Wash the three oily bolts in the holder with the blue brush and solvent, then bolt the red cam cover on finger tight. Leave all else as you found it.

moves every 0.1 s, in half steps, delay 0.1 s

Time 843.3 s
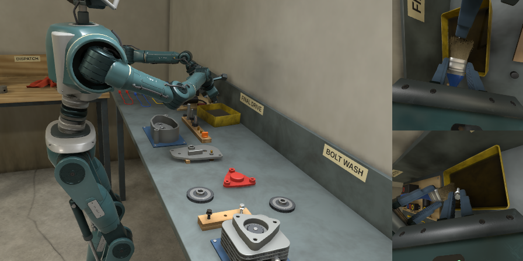C521 R526618667532567567549549428012e484587559 L523619680558581488419555482038e416578694

L516494505
hold
hold
L503490492
L500488488
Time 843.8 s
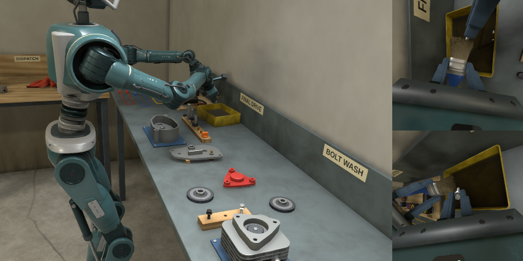C521 R526618667532567567549549428012e484587559 L526618681557581488419555482038e419577693

L488504490
L476524497
R498498503 L477520495
L491498492
L517486499
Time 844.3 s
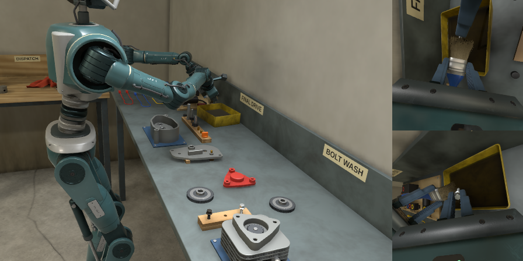C521 R526619667531567567549549428012e484587559 L522620680558581488419556482038e415578695

L535484508
L528482504
L509486494
L488504492
L476524497
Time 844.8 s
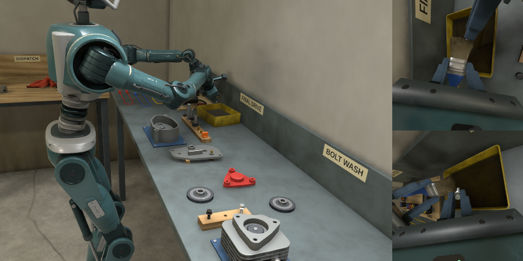C521 R526618667531567567548549428012e484587559 L525617680558581489419556482038e419577693

L477520495
L491500492
L517486499
L535484508
L528484504
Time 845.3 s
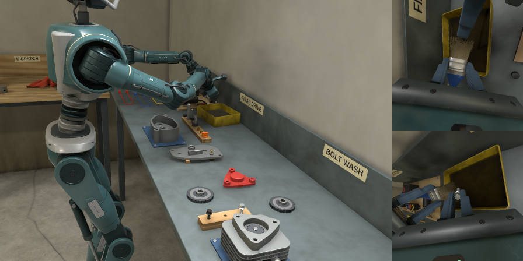C521 R526618667532567567549549428012e484587559 L523619680557581488419555482038e416577694

L509486494
L488504492
L476524497
L477520495
L491500492
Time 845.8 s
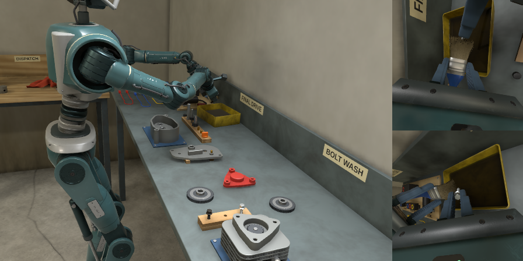C521 R526619667531567567549549428012e484587559 L522620680558581488419556482038e416578694

L517486499
L537484509
L531490511
L516494505
hold
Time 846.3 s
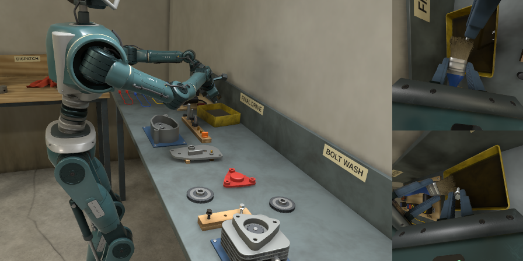C521 R526618667532567567548549428012e484587559 L526618681557581488418555482038e420577693

hold
R499500490 L497492508
R502502475499498502500 L492488516502500501500
R510506447496500502500 L501494513507500507500
R513506425493500503500 L517508496513502513500
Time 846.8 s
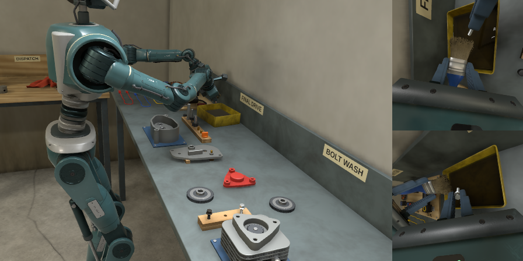C521 R526618664531567567549549428012e485588557 L525617684557581489418555483038e419577693

R517508399492500505500 L529524481521502523500
R521508383491500506500 L532532476526504533500
R522508374490500505500 L533540474530504538500
R521510371487500506500 L528548478531506541500
R521510371487500506500 L517556485526504533500
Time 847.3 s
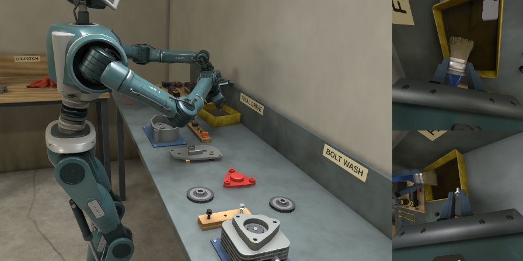C521 R531620640529572563547546425012e492594534 L532624679537593503407537494038e437574684

R520508373487500509500 L507556493516502522500
R518508372486502507500 L501546498508502510500
R519508370485502509500 L500532500
R519510370485500509500 L499514502500500500500
R520508368485500509500 L500504500
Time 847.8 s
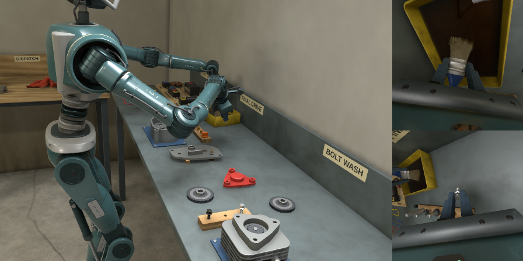C521 R536622603524582552543539419012e493594508 L534637677521597516402521501038e448574671

R518508369483502508500
R515508369483502508500
R509506371483500508500 L500500500
R505506370483500508500
R500506370483502508500
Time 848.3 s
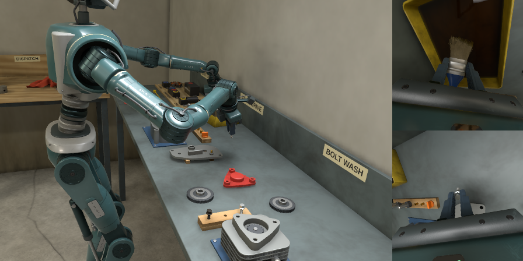C521 R540625572519589541540531414012e489588486 L534637677520597515402521501038e449575671

R497508372484502511500
R493506370482502510500
R489506369483500508500
R484506369484500506500
R485506372486502507500
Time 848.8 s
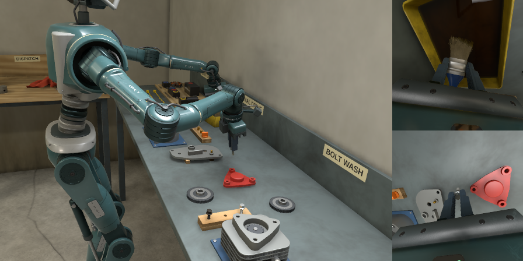C521 R538627538512596526537520409012e480580467 L534637677520597515402521501038e449575671

R484506373486502507500
R482506372486502507500
R483504370484500506500
R484504369484500506500
R483504370487502506500
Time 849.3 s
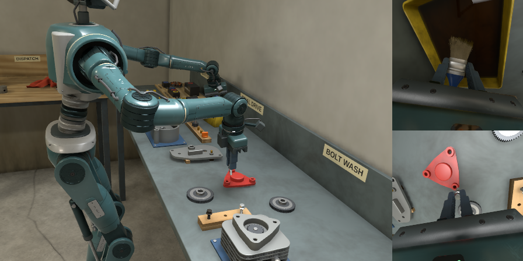C521 R534628504506599514535511407012e468568453 L534637677520597515402521501038e449575671

R482504372490502505500
R484504373490500505500
R486506382490500505500
R488506400491500503500
R490508422
